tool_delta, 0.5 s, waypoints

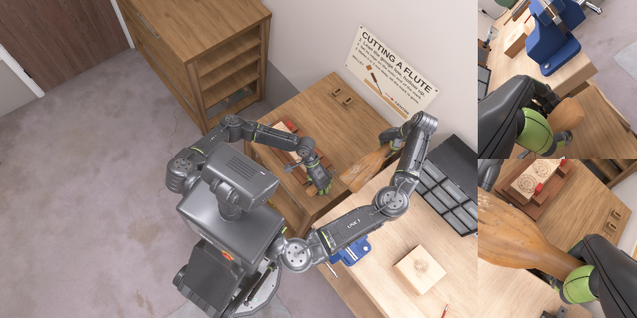R 534 1186 559, 21 91 -35, -58 40 71, 0, tips 15 46 121, 22 48 125, 5 42 122, -12 47 122, -27 46 108. L 284 1352 485, 5 100 -1, -60 4 80, 32, tips 16 -22 124, 21 -70 126, 4 -69 125, -12 -64 122, -27 -66 109. Base. Camera 2278, -2 91 42, 100 2 0

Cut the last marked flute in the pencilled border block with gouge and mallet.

R502499498500502499501t507535479i495466476m500494495r500500499l500499500 L502509451506507466485t502463486i499523493m500511496r500505498l500500500 B500500500
